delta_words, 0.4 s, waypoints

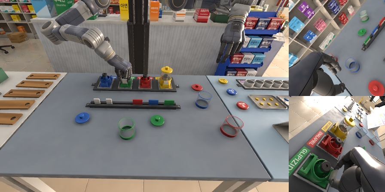R -95 383 593, 0 100 0, 100 0 -2, 10, tips 15 28 125, 15 62 126, 6 44 66, -10 42 59, -21 40 54. L 336 242 558, 0 100 0, 36 0 93, 29, tips 15 -25 125, 23 -69 126, 6 -69 125, -10 -40 66, -21 -39 60. Base. Camera 445, 1 64 77, 100 -2 0

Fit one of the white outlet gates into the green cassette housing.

R down 10 close 10t501510497i501489497m500501497r500501498l500501498 L right 0t500500500i500500500m500500500r500500499l500500500 B500500500
